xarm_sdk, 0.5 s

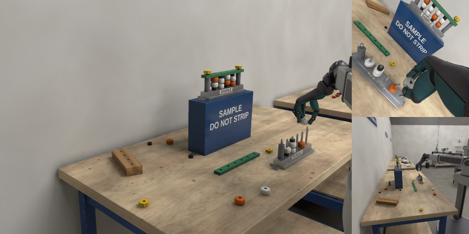R 280 -601 144, 0 0 -100, 98 -18 0, 26, tips 15 25 122, 21 66 123, 4 67 123, -12 59 119, -28 62 108. Base. Camera 209 807 526, 39 -88 -27, -91 -41 0
arm.set_servo_cartesian([279.8, -601.4, 144.4, -179.9, -0.2, 79.9])
arm.set_gripper_position(241)
arm.move_thumb(14.8, 24.8, 121.9)
arm.move_index(21.2, 65.7, 123.2)
arm.move_middle(4.2, 66.6, 122.9)
arm.move_ring(-12.4, 59.4, 119.5)
arm.move_little(-27.9, 61.7, 107.7)
base.move(0.0, 0.0, 0.0)

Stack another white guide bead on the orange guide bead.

arm.set_servo_cartesian([280.8, -588.3, 121.6, -179.9, -0.2, 79.9])
arm.set_gripper_position(95)
arm.move_thumb(16.1, 37.8, 118.9)
arm.move_index(20.3, 59.2, 121.8)
arm.move_middle(4.3, 62.1, 122.0)
base.move(0.0, -0.2, 0.0)
